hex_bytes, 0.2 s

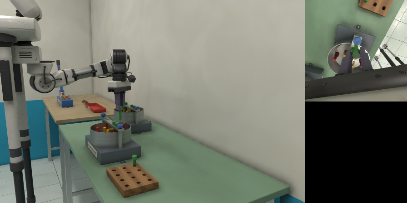R -146 216 1090, 1 100 -1, -50 -1 -86, 19. Base. Camera 1290, 0 17 99, 100 -1 0

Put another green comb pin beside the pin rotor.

5FC6CE7E98017F880EE9A800800800
